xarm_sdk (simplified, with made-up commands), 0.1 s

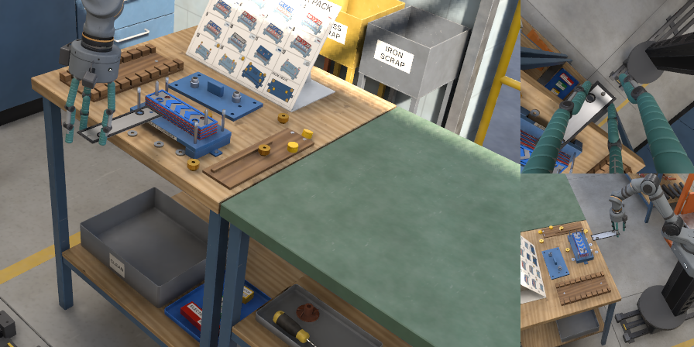R 396 -348 961, -18 1 -98, -98 0 18, 65. Base. Camera -378 -1475 1812, 64 52 -57, 68 -73 10
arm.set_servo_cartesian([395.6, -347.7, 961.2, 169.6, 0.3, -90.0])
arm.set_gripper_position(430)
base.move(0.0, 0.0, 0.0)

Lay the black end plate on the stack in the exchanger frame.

arm.set_servo_cartesian([398.8, -347.4, 960.1, 169.3, 0.3, -90.0])
arm.set_gripper_position(342)
base.move(33.3, 0.5, 0.0)
